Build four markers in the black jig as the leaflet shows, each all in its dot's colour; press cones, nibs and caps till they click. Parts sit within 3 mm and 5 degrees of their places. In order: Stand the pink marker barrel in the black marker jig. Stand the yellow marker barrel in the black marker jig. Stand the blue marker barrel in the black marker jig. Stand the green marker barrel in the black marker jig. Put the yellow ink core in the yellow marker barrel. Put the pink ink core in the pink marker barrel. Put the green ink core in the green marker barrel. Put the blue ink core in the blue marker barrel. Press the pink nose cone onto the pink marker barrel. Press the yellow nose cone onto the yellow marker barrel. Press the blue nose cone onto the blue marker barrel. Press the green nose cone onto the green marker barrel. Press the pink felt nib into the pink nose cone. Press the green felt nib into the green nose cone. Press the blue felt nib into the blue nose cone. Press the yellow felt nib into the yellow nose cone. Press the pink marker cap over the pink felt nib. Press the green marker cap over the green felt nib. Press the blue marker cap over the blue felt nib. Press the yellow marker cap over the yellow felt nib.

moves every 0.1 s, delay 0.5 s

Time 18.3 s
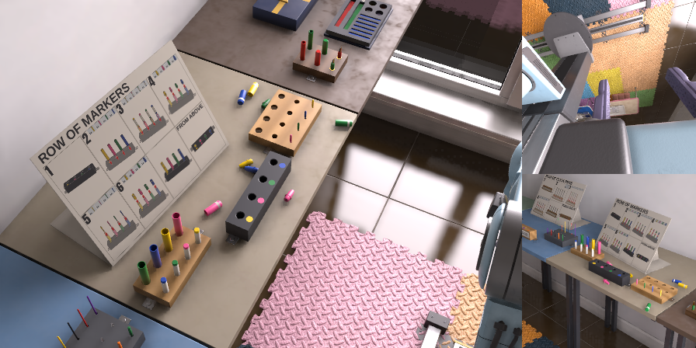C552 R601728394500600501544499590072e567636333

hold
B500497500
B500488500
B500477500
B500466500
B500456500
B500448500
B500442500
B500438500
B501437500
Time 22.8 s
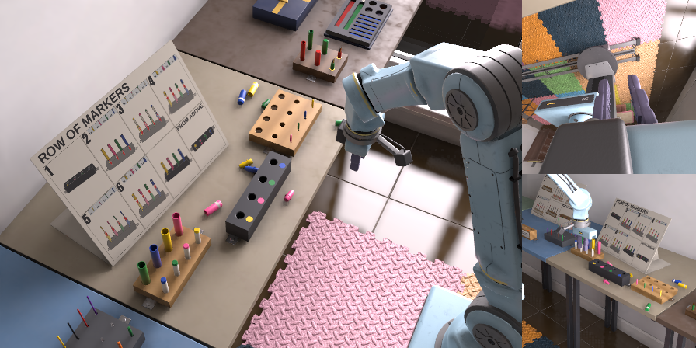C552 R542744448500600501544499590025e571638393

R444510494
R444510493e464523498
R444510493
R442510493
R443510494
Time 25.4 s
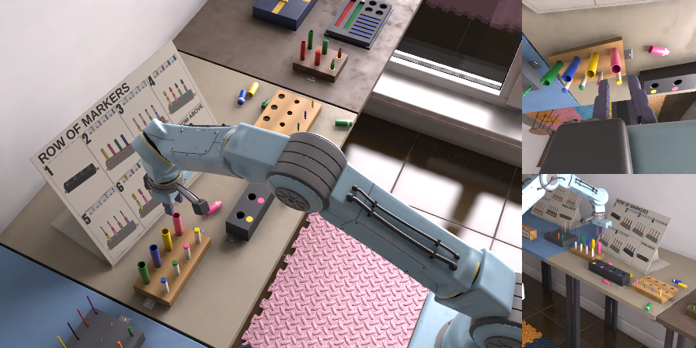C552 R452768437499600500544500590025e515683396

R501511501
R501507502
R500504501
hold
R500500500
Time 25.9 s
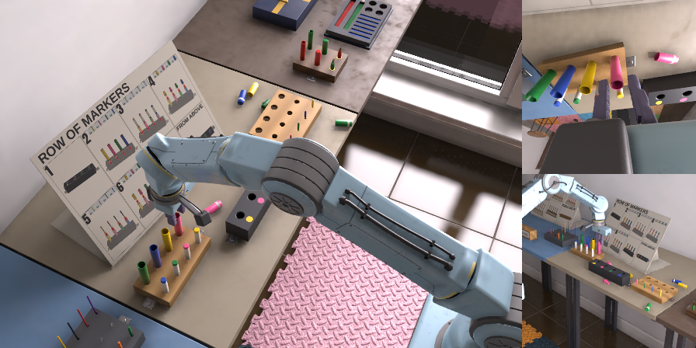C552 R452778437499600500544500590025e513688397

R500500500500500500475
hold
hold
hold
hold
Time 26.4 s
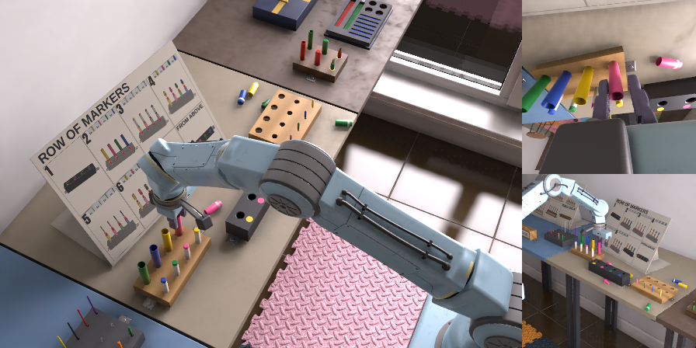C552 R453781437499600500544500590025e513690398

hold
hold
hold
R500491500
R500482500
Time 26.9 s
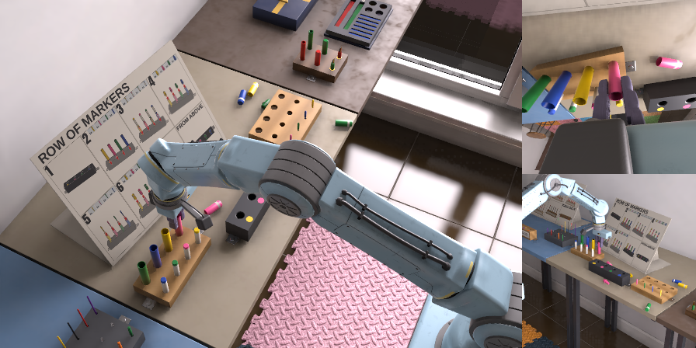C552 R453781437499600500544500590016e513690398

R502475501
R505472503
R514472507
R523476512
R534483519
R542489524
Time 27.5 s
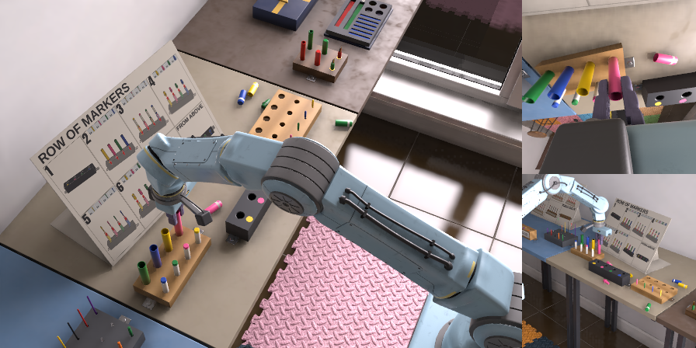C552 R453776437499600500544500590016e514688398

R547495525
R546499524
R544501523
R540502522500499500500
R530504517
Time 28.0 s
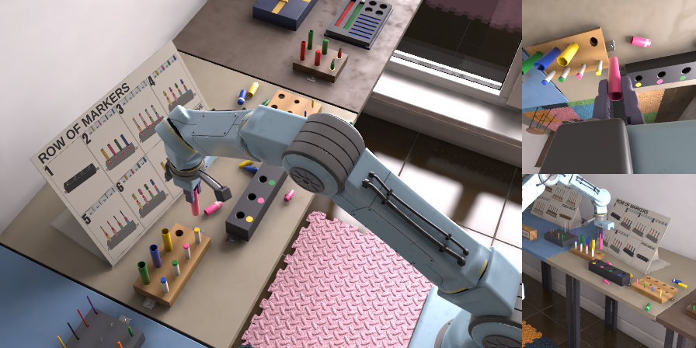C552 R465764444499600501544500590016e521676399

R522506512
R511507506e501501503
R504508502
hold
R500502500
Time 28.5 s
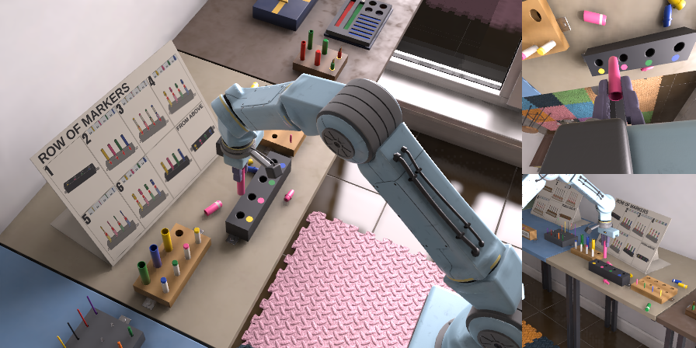C552 R488764457499600500543500590016e534666407

hold
hold
hold
R499504499
R499508499500500499500
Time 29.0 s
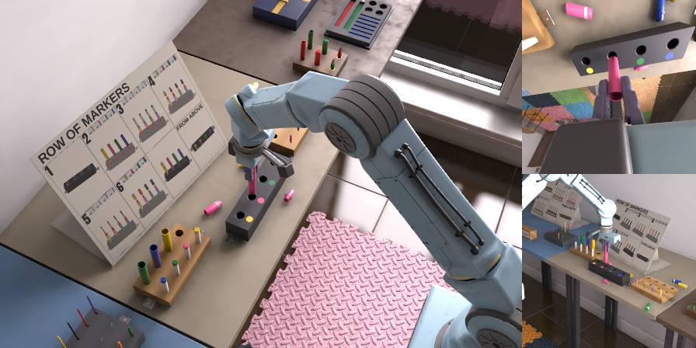C552 R493767459499600500543500590016e535667409

R499510499
R499510499
R500511499
R500514500
R500517500
R500518500
R500515500
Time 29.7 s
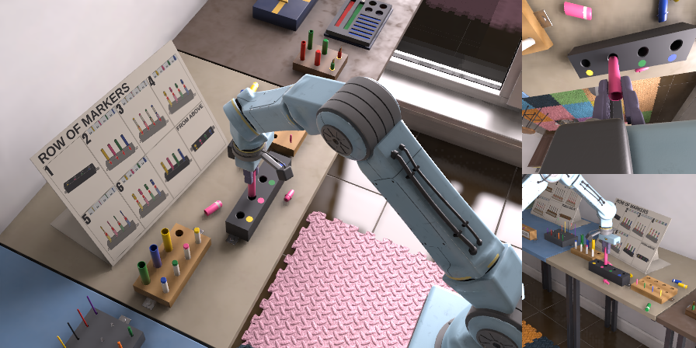C552 R492770459500600500543500590016e534668409

R500512500
R500507500
R500504500
hold
hold
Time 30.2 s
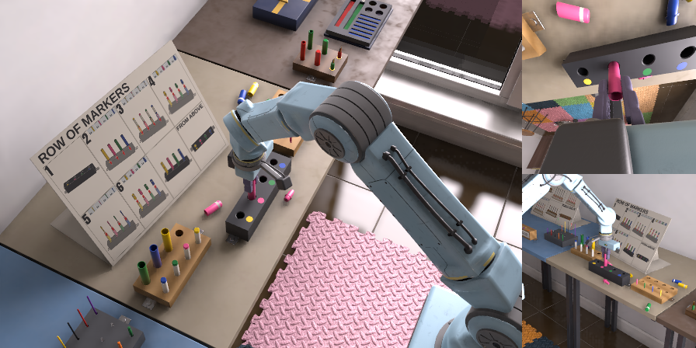C552 R492778459500600501543500590016e531672412

R500500500
hold
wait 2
R500500500500500500510
R500500500500500500507
hold
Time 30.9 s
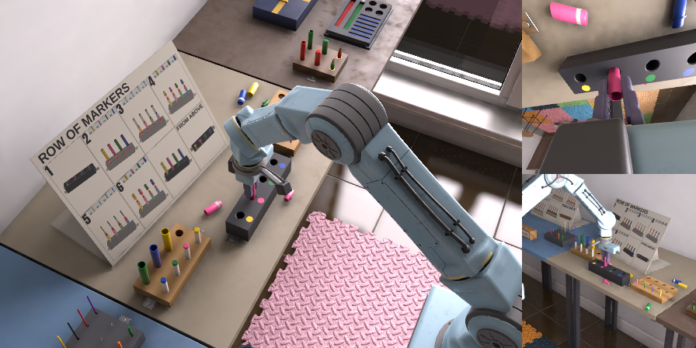C552 R492781459500600501543500590016e531674413

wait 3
R499491499
R499483497
R497480496
R493483495500500500503
R481487488
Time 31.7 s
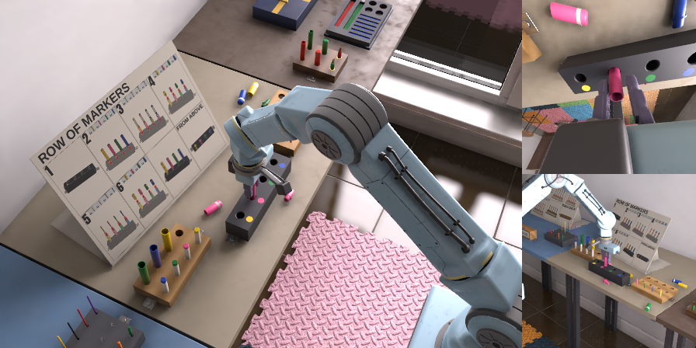C552 R492781459500600501543500590023e531674413

R470491479
R460494472
R454495468
R451495466
R451496466
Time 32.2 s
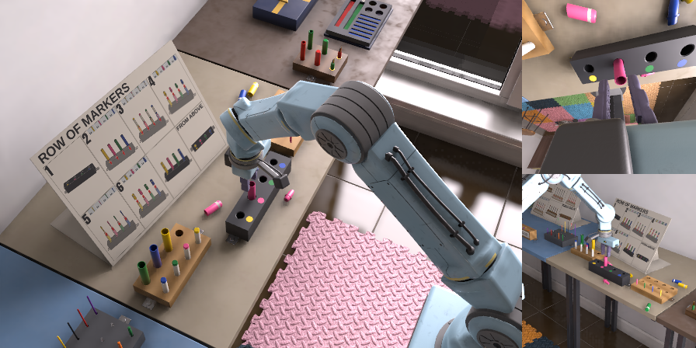C552 R490773456499600501543500590026e532670410

R453497468500501501500
R457499470
R465501476
R475504483
R487507491
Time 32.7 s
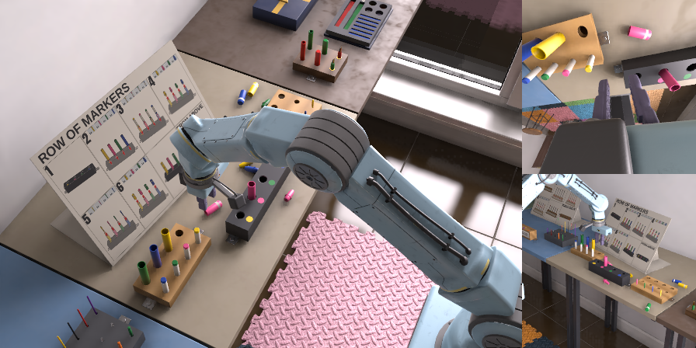C552 R466769440500600501543500590026e523674399

R496509497
R500506500
hold
hold
hold
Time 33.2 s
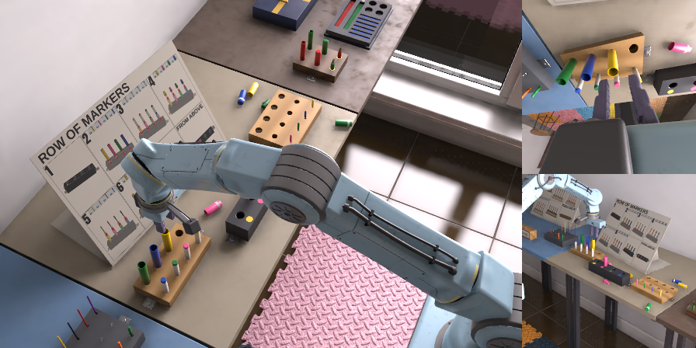C552 R448770427499600501544500590026e513684391

hold
R500506501500499500500
R500512500
R500515500
R501515500
R501513501
R501511501
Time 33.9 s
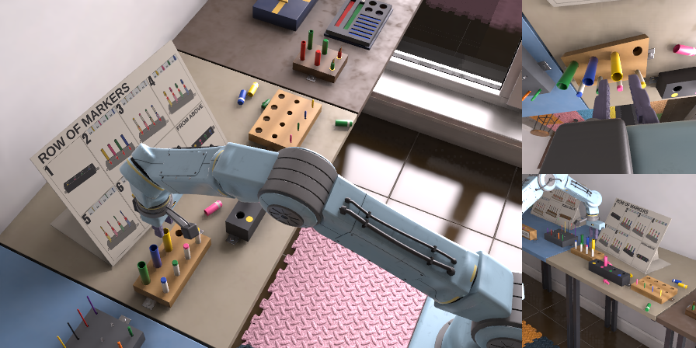C552 R447772427499600501544500590026e512685391

R501507501
R501503501
R500501501
R500501501500500500474
R500500500
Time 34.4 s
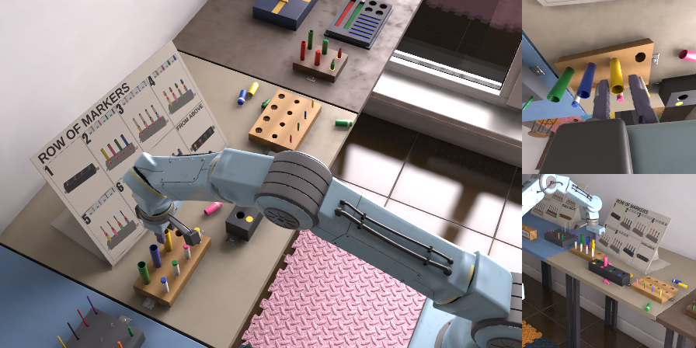C552 R448779427499600500543500590026e511689392

hold
hold
hold
hold
hold
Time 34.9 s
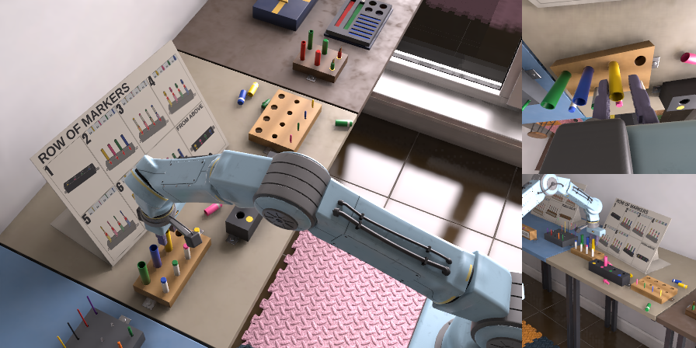C552 R448781427499600500543500590026e510690392

hold
hold
hold
R500492500
R500483500
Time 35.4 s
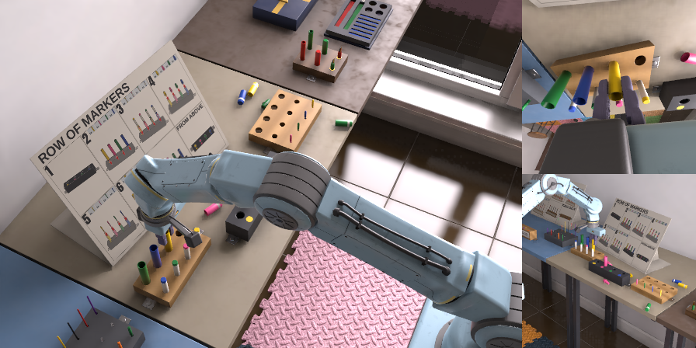C552 R448781427499600500543500590016e510690392

R502475501
R505472503
R516468508
R526467513
R535470517
R540477520
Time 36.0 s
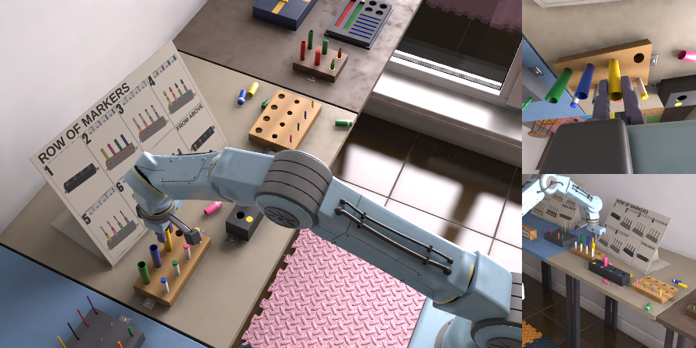C552 R448778427499600500543500590016e511688392

R543488521
R545499522e521480508
R542510520
R537517518
R529519514
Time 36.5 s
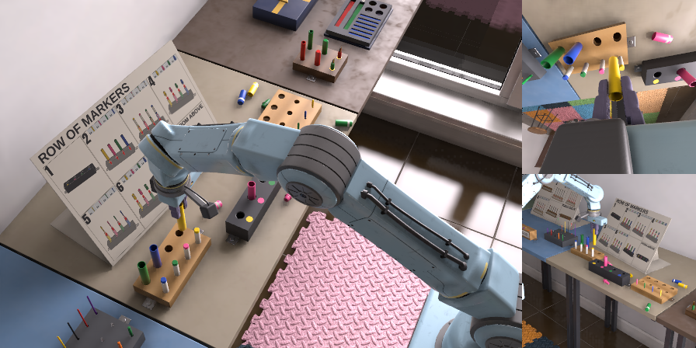C552 R459761433498600501543500590016e521673393

R518517509
R509513504
R503510501
R500505500
R500502500
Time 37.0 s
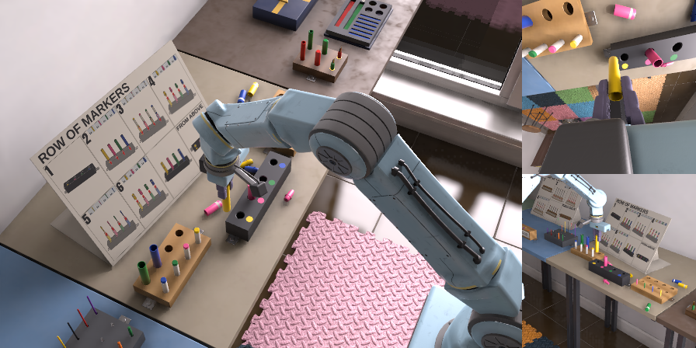C552 R481762444499600500543500590016e531664399

R500500500
hold
hold
R500504499
R500508499
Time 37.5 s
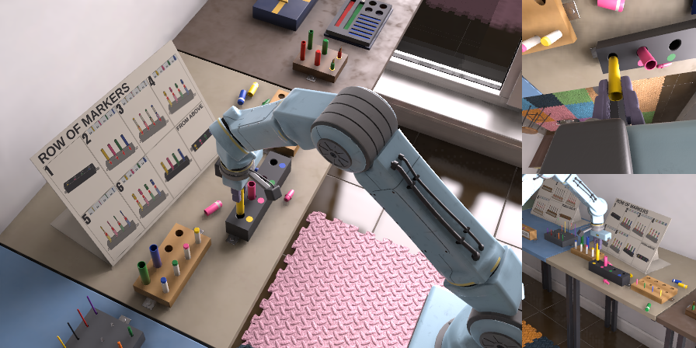C552 R486769446499600501543500590016e531665402

R500512499499500500500
R500513500
R500517500
R500519500
R500516500500500501500
R500512500
R500508500
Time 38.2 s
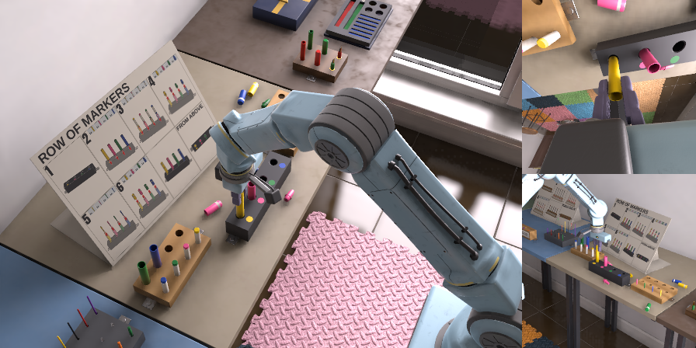C552 R486772446499600500543500590016e530667403

R500504500
R500502500
hold
hold
R500501500500500500510
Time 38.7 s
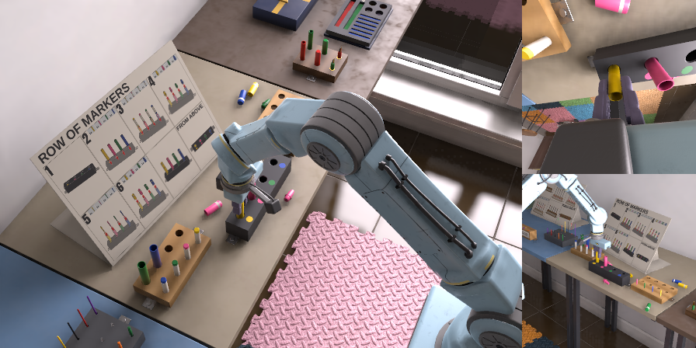C552 R486780446498600500543501590016e528671405

R500501500500500500507
hold
hold
hold
hold
R499491499
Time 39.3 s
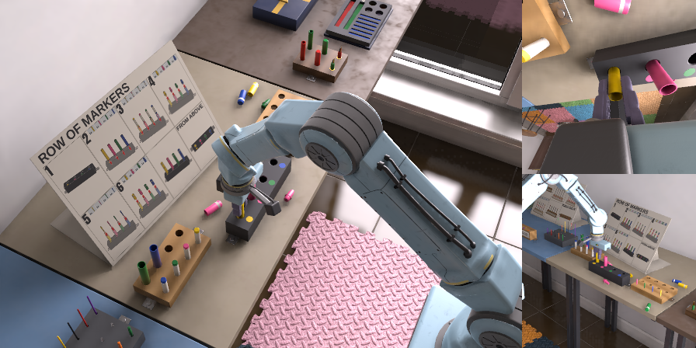C552 R486781446498600500543501590017e528672406

R498482498
R497479497
R494482496500500500503
R483487489
R471490481
R461494474
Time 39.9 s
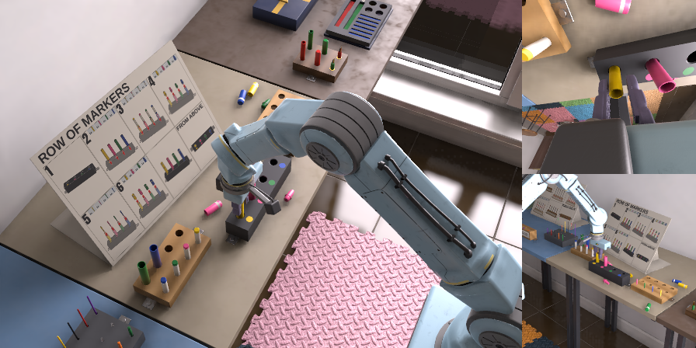C552 R486779446498600500543501590023e528671405

R455495471
R452495468
R451496468
R454497470
R457499472
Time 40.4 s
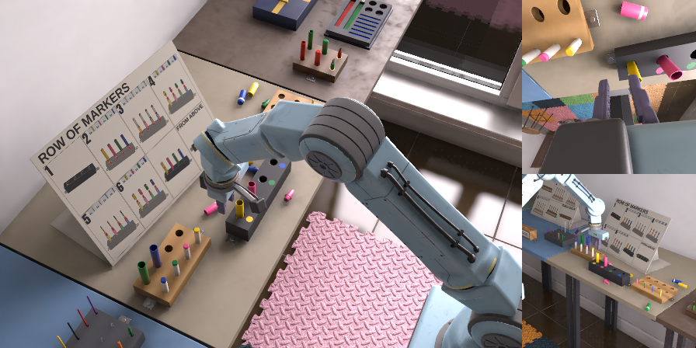C552 R476771439498600500543501590026e527669399

R466501478
R476504485
R488507493
R496509497
R500506500
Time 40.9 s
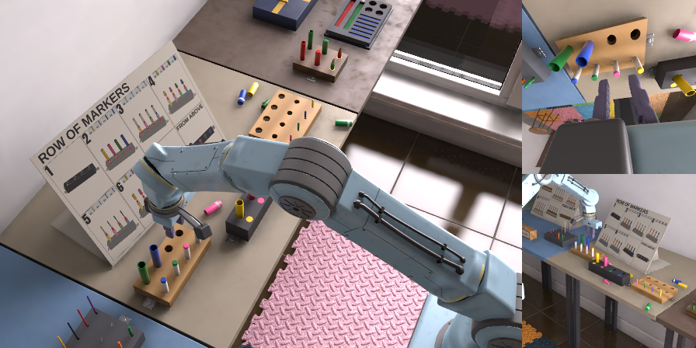C552 R451769423498600500543501590026e516678389

hold
hold
hold
hold
R500506500501501500500
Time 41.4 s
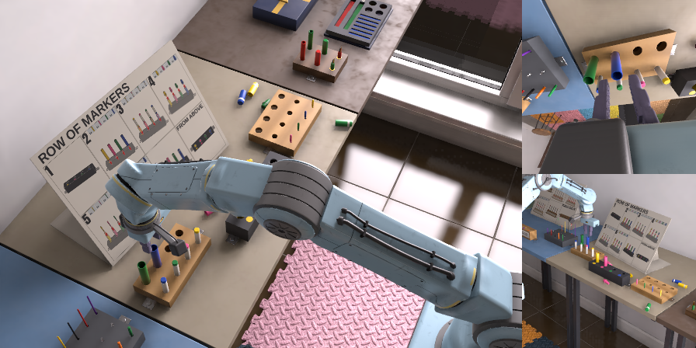C552 R442772417498600500543501590026e510686385

R501512500
R501516499
R500516500
R500514501
R501511502
R501506502
R500502501
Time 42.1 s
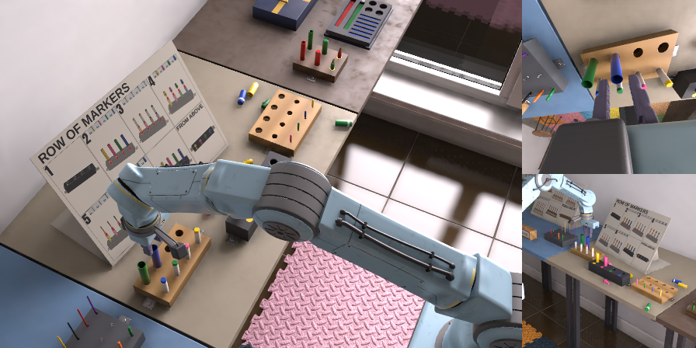C552 R443774417498600501544500590026e510687385

hold
R500500500500500500474
hold
hold
hold
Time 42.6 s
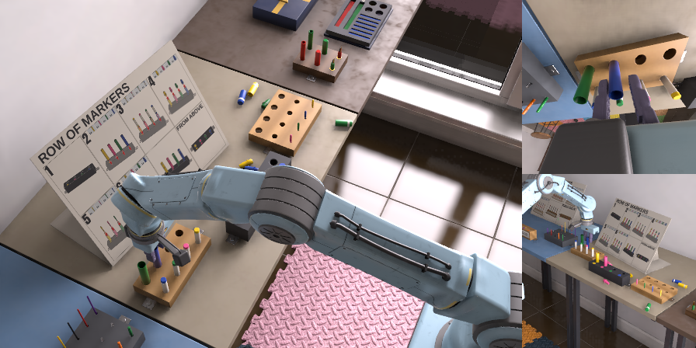C552 R443781417498600501544500590026e508690386

hold
hold
hold
hold
R500491500
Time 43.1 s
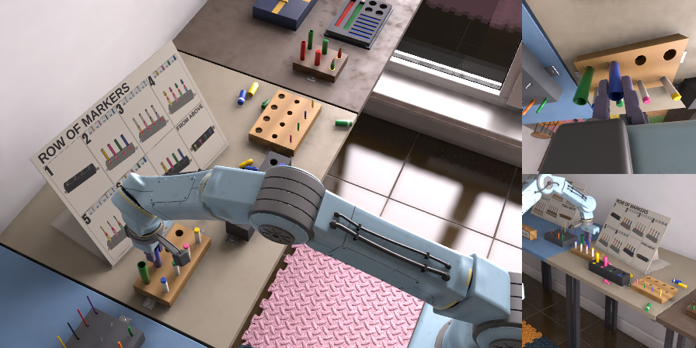C552 R443781417498600501544500590016e508690386

R501480501
R503472502
R506470506500501499500
R514471516500503499500e511481502
R523476526500505500500e515479507
R532484534500506500500e518479514
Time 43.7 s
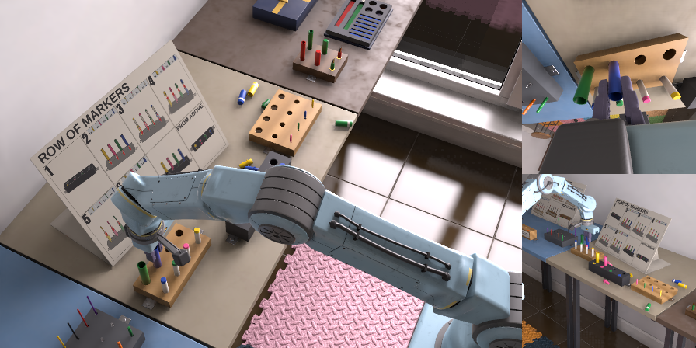C552 R443780417498600501544500590016e509690386

R537491540500506500500e518482519
R539495542500507500500
R539498542500508500500
R539499542500509500500
R539499542500509500500
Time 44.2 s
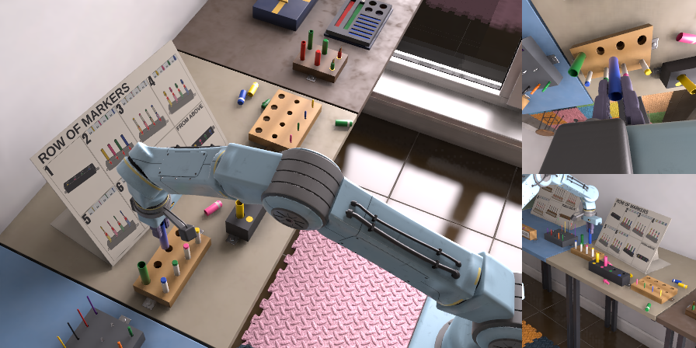C552 R449765424498600501548500588016e514679387

R539499542500509500500
R539499543500509500500
R539499542500508500500
R538499542500507500500
R537501541500506500500
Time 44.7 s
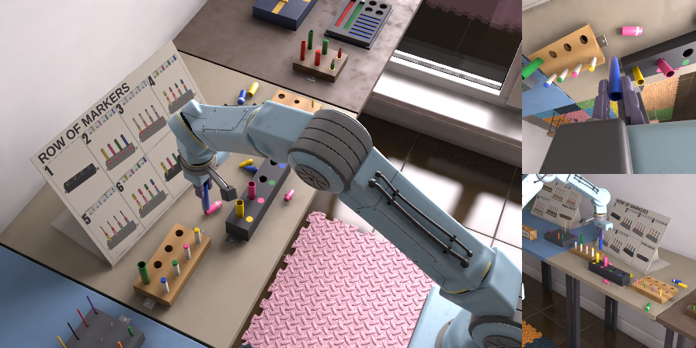C552 R470762447498600501560500580016e524672399

R535505538500506500500
R528510530500505500500
R519514520500503500500
R509515510
R503511503
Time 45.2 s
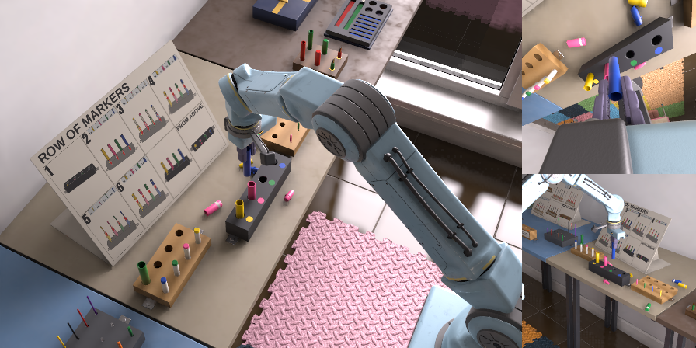C552 R491762470498600501571500570016e533670412

R500506500
hold
hold
hold
hold
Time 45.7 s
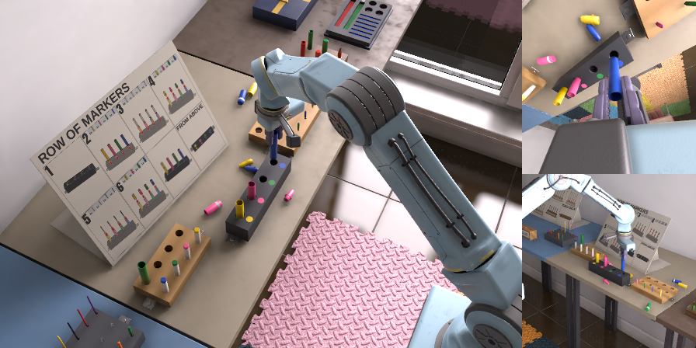C552 R504767484498600501576501565016e538674422

R500504500
R500508500
R500512500
R500513499
R500517500
R500519500
R500516500
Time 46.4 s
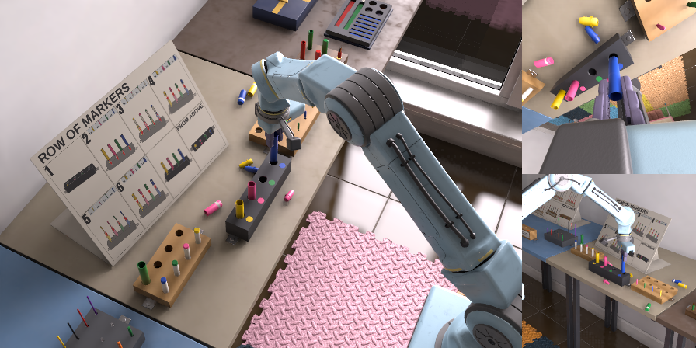C552 R504769484498600501576500565016e538676422

R501511499
R500508499
R500505500
hold
hold
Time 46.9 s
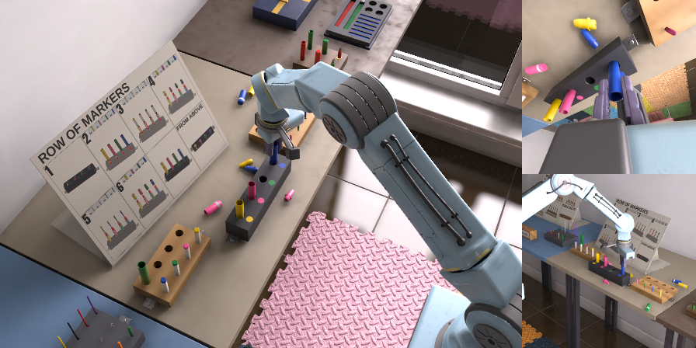C552 R504778484498600501576500565016e536680424

R500500500499500500510
R500500500499500500507
R500500500500500500500
hold
hold
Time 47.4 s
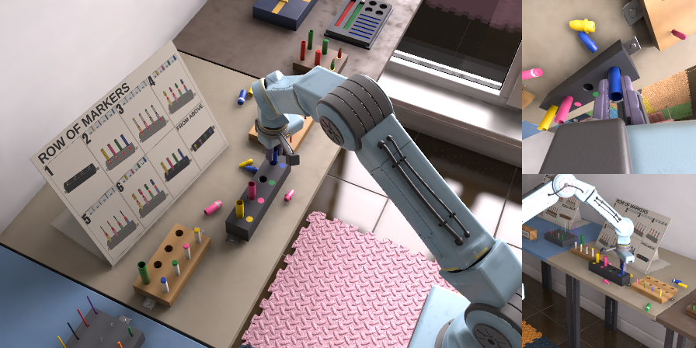C552 R504781484498600501576501565016e536682425

hold
R499491499
R498483498e499491492
R497480497
R495483494500499500503
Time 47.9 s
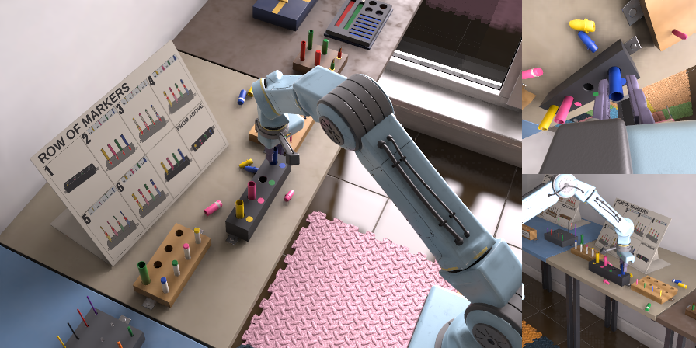C552 R504781484498600501576501565023e536682426

R488487487
R480492477500498500500
R471496467500496499500
R466496461500494500500
R463497457500493500500
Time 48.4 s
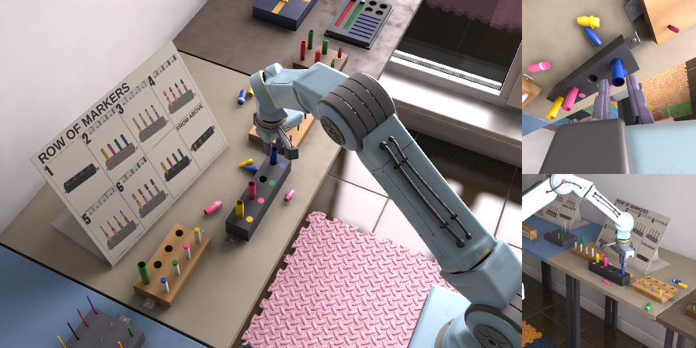C552 R503775483498600501576501565023e536679423

R462498457500493500500
R462498457500493500500
R462498456500492500500
R463498457500492500500
R463498457500491500500
